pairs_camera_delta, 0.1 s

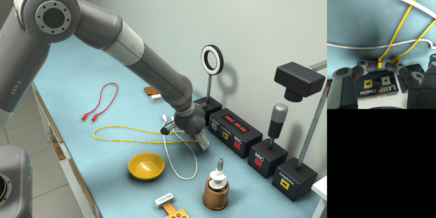R 128 102 1032, 35 58 74, -36 -64 68, 16, tips 0 -21 158, 30 124 157, 0 19 160, -30 125 157. Base. Camera 689, 0 -82 -57

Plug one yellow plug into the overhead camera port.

position x=+3 y=+5 z=+1 rotation rx=-0.5 ry=+0.2 rz=+1.4 grip=-6 thumb thumb_x=+0 thumb_y=+4 thumb_z=+0 index index_x=+0 index_y=+0 index_z=+0 middle middle_x=+0 middle_y=-4 middle_z=+1 ring ring_x=+0 ring_y=+0 ring_z=+0 | base forward=+0 left=+0 turn_left=+0.0
